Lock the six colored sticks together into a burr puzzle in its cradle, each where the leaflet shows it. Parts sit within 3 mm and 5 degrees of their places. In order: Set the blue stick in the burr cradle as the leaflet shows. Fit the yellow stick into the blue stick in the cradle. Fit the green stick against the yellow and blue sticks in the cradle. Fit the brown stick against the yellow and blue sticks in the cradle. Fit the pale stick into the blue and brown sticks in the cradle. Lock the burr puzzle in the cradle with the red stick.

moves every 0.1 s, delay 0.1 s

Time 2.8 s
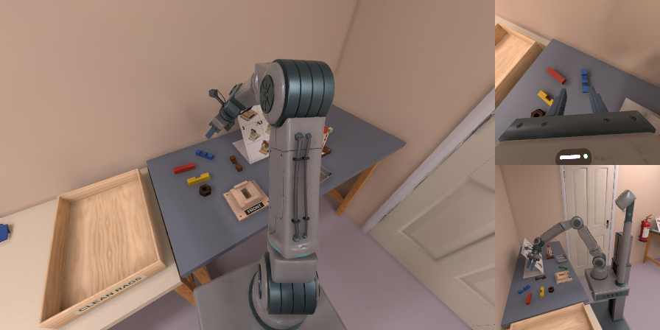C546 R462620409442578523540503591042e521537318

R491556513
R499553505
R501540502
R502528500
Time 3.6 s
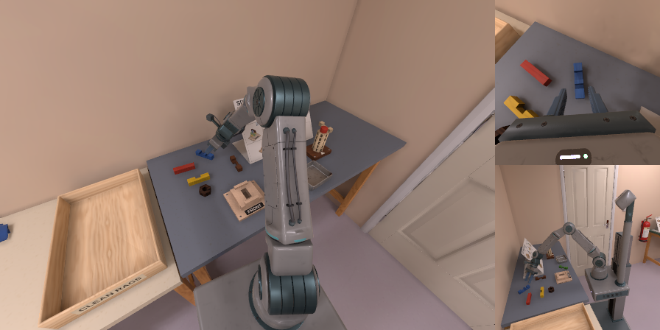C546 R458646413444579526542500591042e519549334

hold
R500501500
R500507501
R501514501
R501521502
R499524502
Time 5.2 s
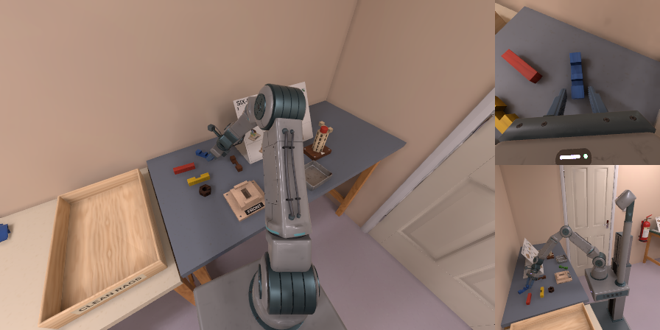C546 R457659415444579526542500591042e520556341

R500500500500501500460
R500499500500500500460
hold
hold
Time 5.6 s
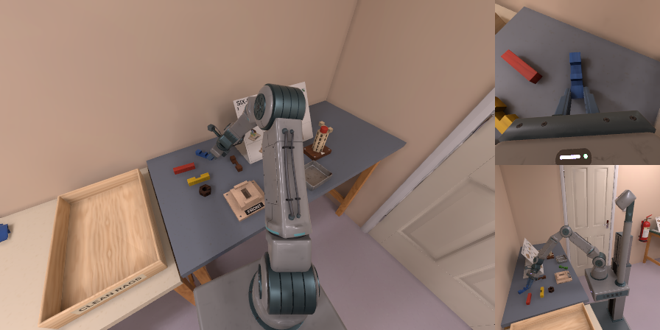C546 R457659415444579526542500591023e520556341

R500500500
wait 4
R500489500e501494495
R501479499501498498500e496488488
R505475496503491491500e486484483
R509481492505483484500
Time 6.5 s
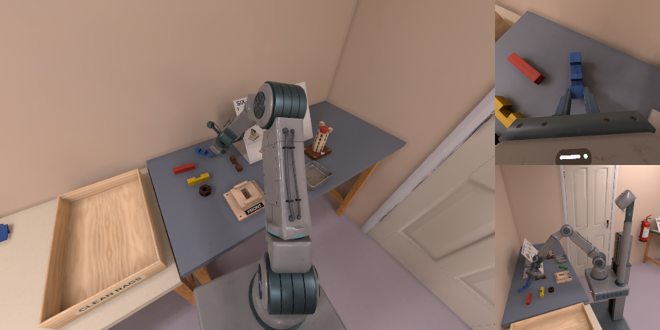C546 R457654415445580526540499591023e519554339

R512484490507478479500
R515485488510475478500
R516485489513473479500
R516486489514471480500
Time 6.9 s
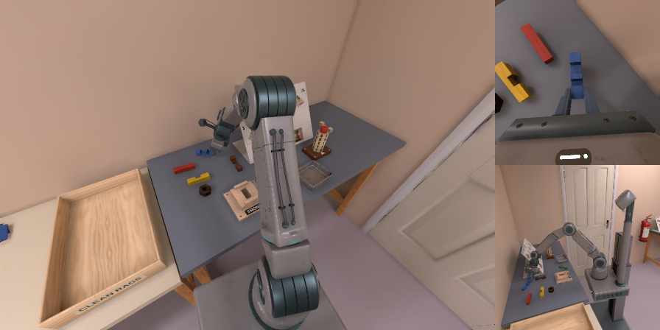C546 R463648410462590521508481598023e511547332

R515485490514471482500
R514485490515470484500
R514485490515470486500
R514485490515469486500
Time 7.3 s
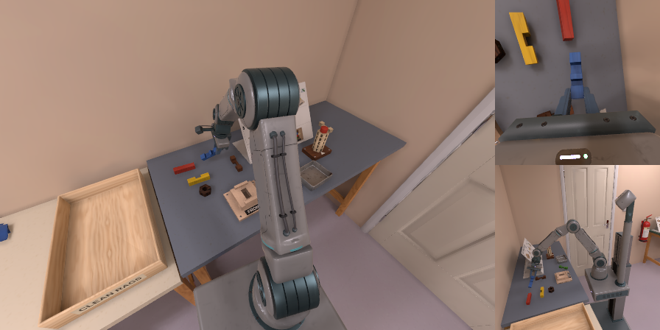C546 R468642406475593527462465586023e510541323

R513484490514469486500
R513484490514469487500
R513484491514469487500
R513484491515469487500
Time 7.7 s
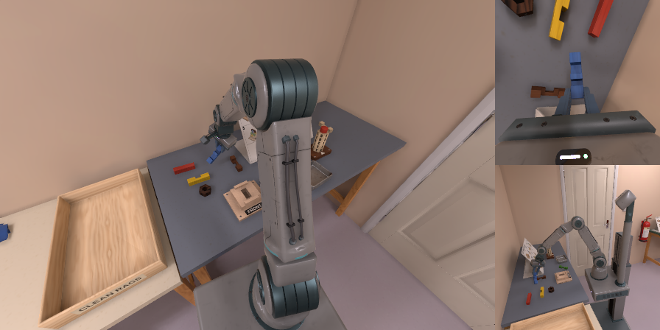C546 R474636402479591536424462553023e513536315

R512484491516469487500
R512483490517470487500
R513482490518471487500
R512482490519473488500
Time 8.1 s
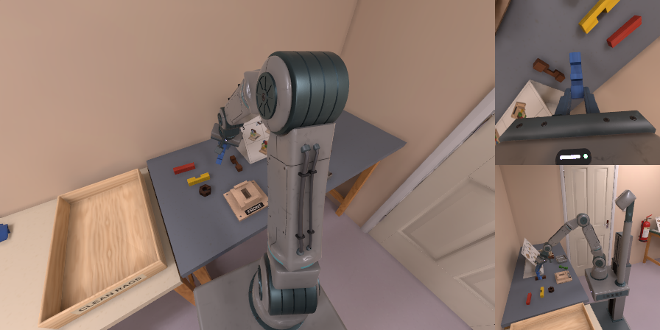C546 R479629398479586547404472508023e518531305

R510485493517478491500
R508489495513485494500
R506491496510488496500
R504491496510489497500
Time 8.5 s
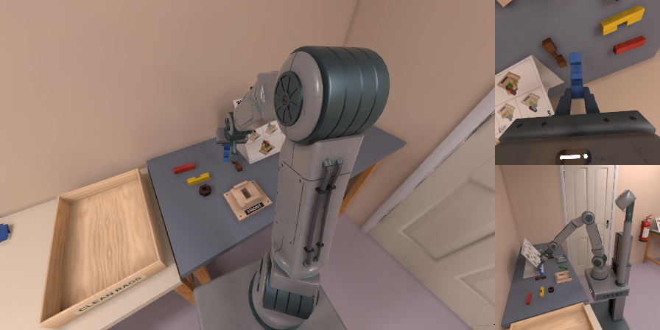C546 R482624395474577558404485477023e523528296

R505491496510490497500
R505492496510491498500
R505492497509491499500
R505491497509491500500
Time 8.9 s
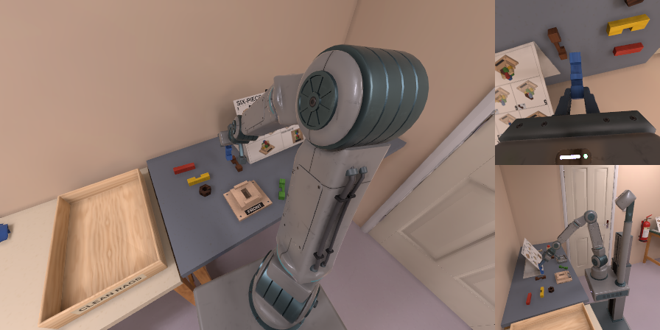C546 R484621393469571564408494462023e530527292

R504491497509492500500
R503491496509493500500
R502493497507494500500
R502496499
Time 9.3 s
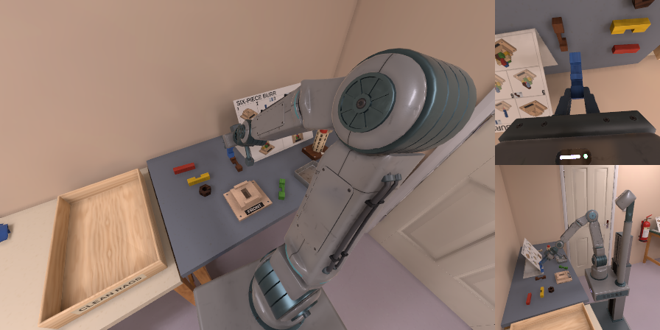C546 R485618392462563568412500452023e541528291

hold
hold
hold
hold
R500500500501500500500 B495500500
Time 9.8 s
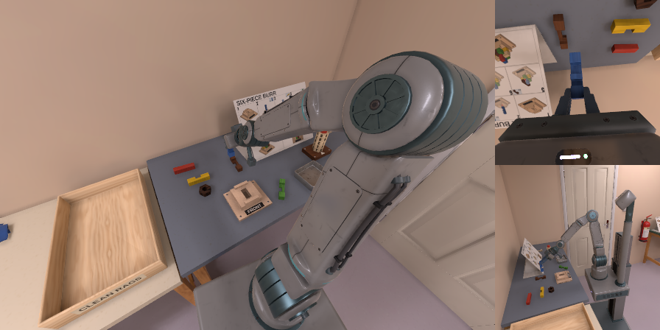C546 R486617392461562568413500450023e544529291

B482500500
B465500500
B451500500
B442500500
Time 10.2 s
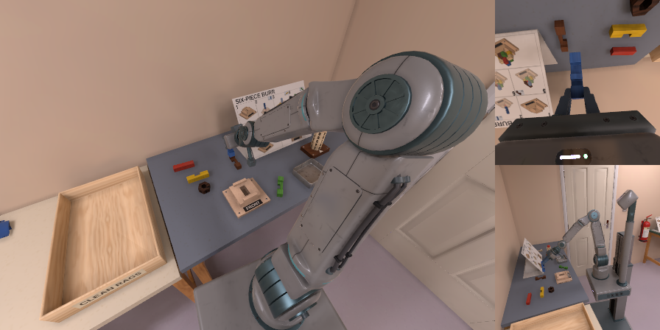C546 R486618392461561568414501450023e544529290

B439500500
B441500500
B449500500
B462500500
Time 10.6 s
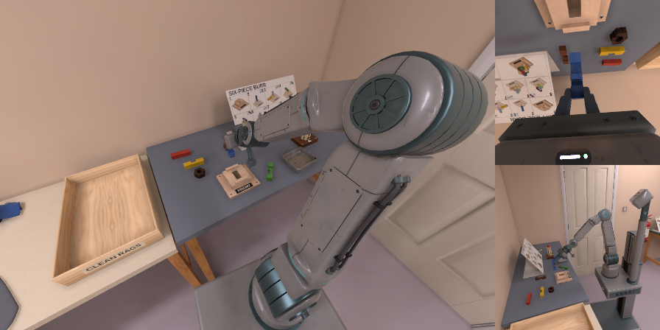C546 R486617392461561569413501450023e544529291

B478500500
hold
hold
hold
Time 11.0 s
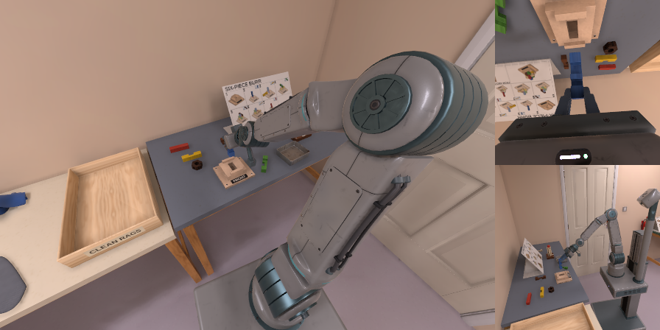C546 R486617392461561569413501450023e544529291

hold
hold
hold
R500511500
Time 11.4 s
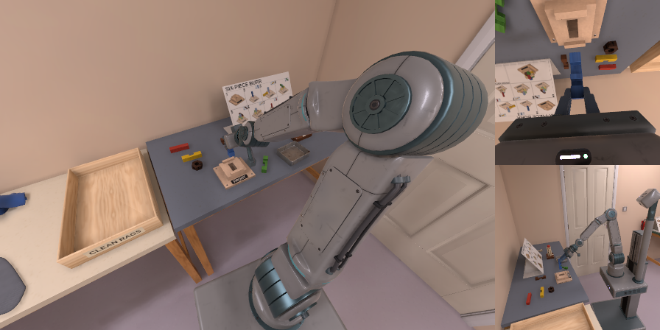C546 R486617392461561569413501450023e544529291

R499521500
R498524501
R499519500
R500511499
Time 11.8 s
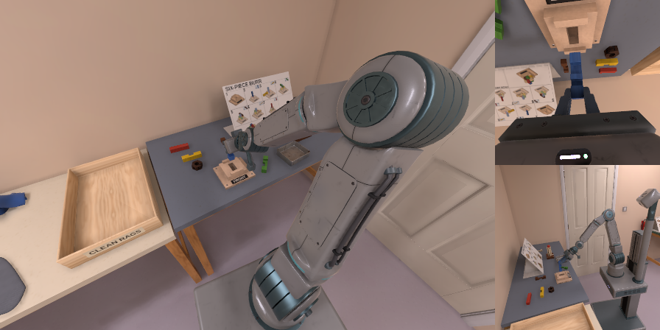C546 R485623392460561569414501450023e544530296

hold
hold
hold
hold
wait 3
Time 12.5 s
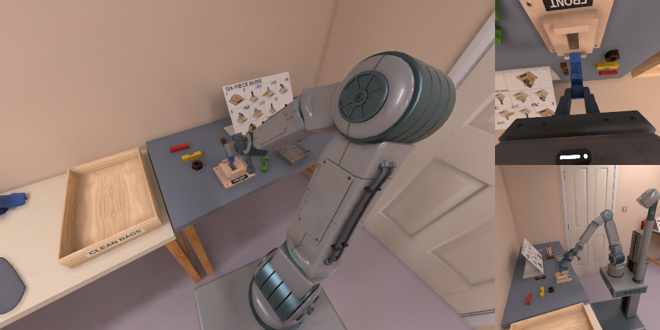C546 R485626392461561569414501450023e544531298

hold
R501505501499500499500
R501511501499499498500
R500513502
R499512502
R499510502
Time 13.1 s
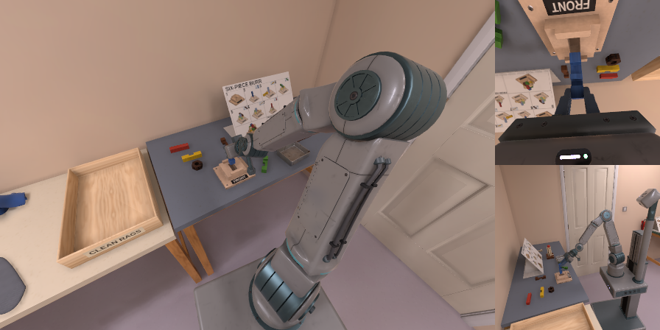C546 R485629392461562568414502449023e544532301

R499509501
R499507501
R500505500
R500503500
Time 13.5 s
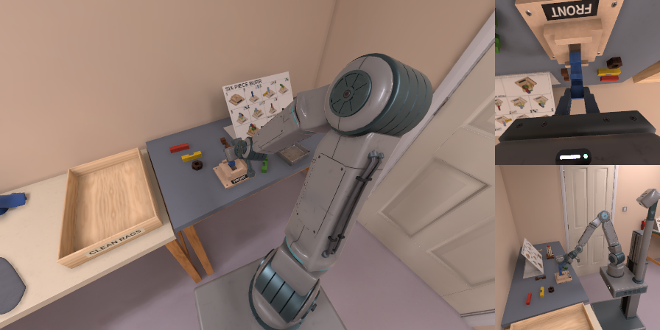C546 R485633393461562568414501449023e544533305

R501503500
R500504500
R500505500
hold
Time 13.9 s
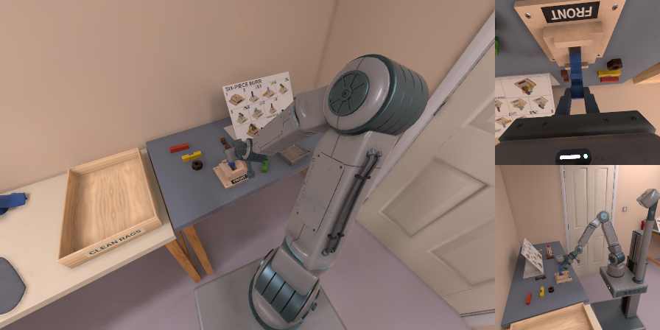C546 R485634393461562568414501449023e544534306

hold
R500500500
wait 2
R500504501
R499508501
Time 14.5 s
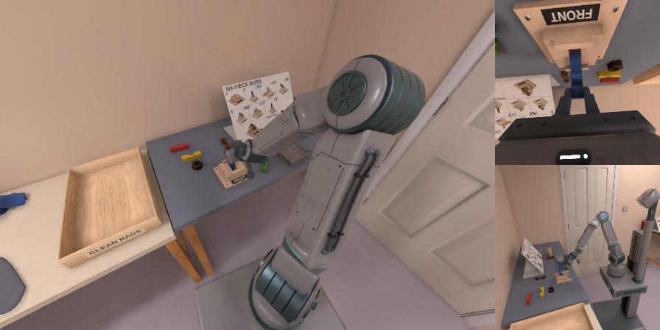C546 R485635393461562568414502449023e544534307

R499510502
R499509501
R500507501
R500505501
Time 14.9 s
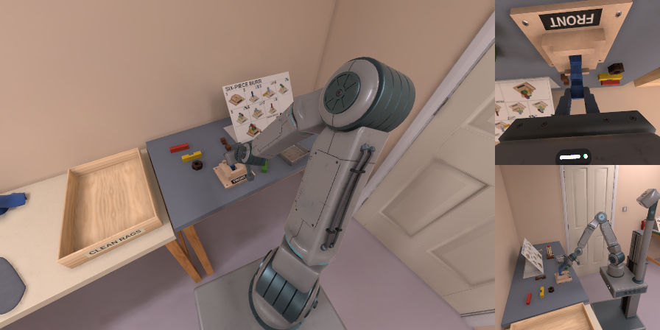C546 R485639394461562568414502449023e545536310

R500503501
hold
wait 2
R500501500
R501496499
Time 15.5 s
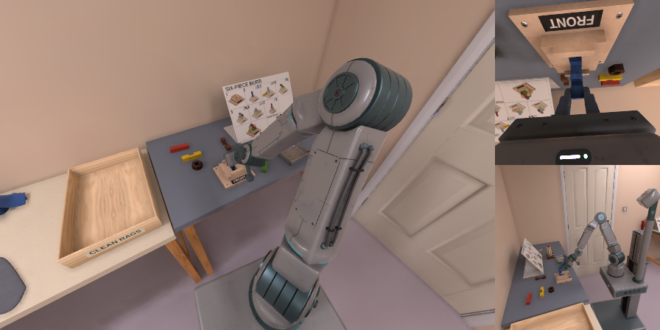C546 R485639394461562568414502449023e545537312

R501491498
R501486498
R501485499
R501487500
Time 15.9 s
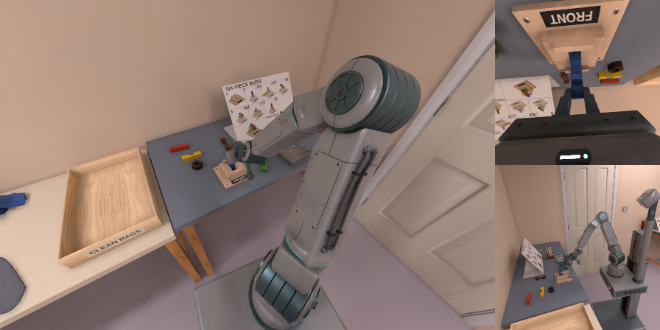C546 R485636393461562568414502449023e544535308

R501489499
R501488498
R502485497
R502486497
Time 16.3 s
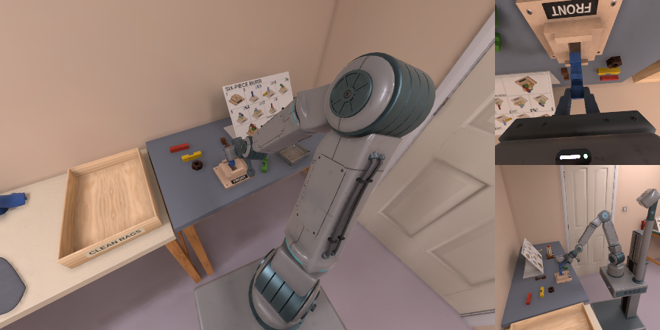C546 R485631393461562568414502449023e544533303

R501491498
R500496500
hold
hold
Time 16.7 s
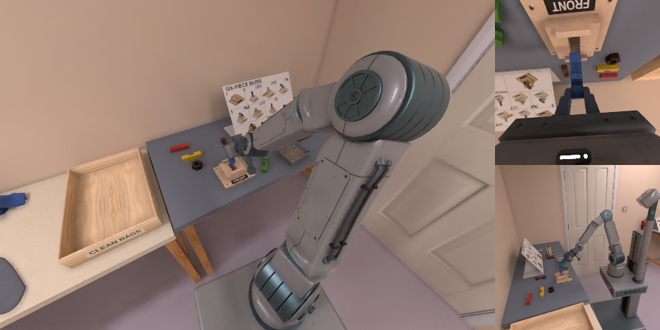C546 R486628392461562568414502449023e543531299

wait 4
R499507501
R499512502500501500500
R498514502
R498510501
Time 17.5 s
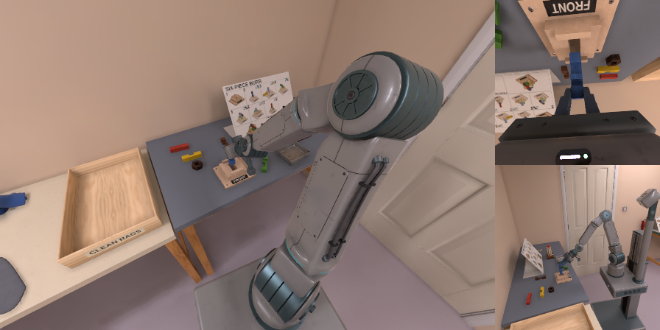C546 R485630393461562568414502449023e543532301

R499507500
R500505500
R501504500
R500504500
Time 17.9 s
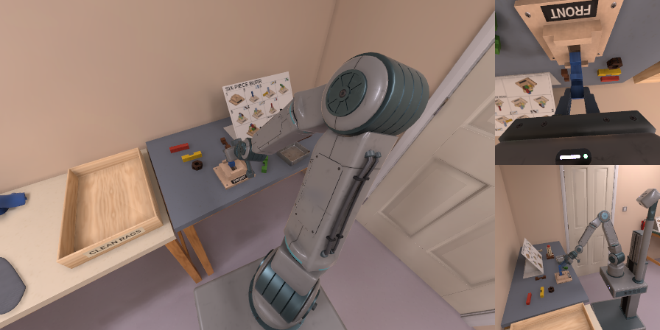C546 R485633393462562568414502450023e543533305

R499504500
R500504500
R500503500
hold
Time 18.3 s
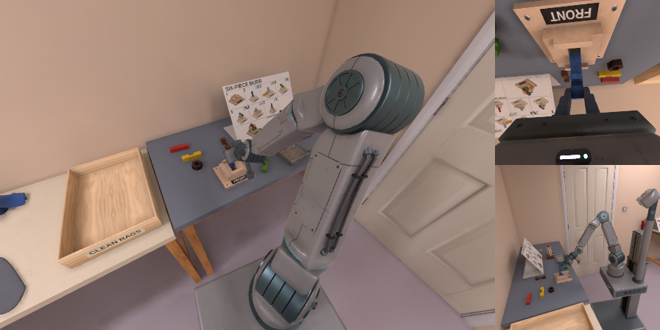C546 R485635393462562568414502450023e543534306

hold
hold
R500504500
R500508501
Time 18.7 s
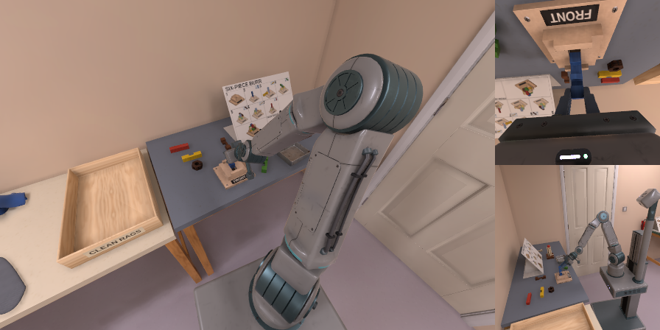C546 R485635393462562568414502450023e543534307

R499510502
R499509502
R499507501
R500505501
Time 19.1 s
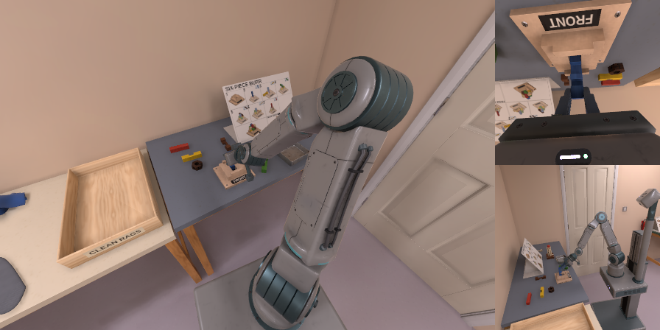C546 R485639394461562568414501450023e544536310

R500503500
R500504500
hold
hold
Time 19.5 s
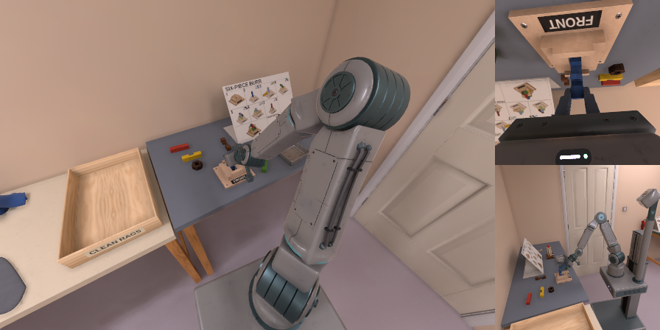C546 R485639394461561569414502450023e544536312

R500503501
R500502501
R501497500
R501492499
R501486498
R501485498
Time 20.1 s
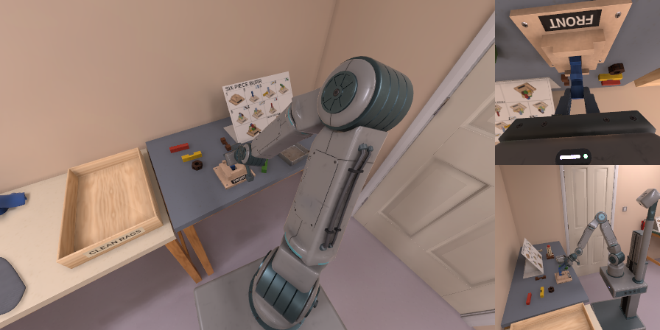C546 R485638393461562568414501450023e544535309

R501487499
R501490500
R501491499
R500491498
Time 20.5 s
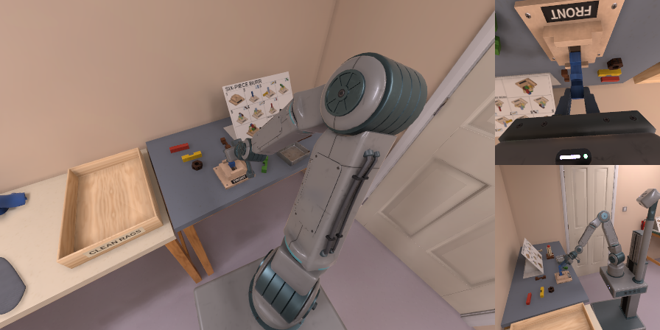C546 R485633393462562568413502450023e543533304

R501488497
R501487497
R502490498
hold
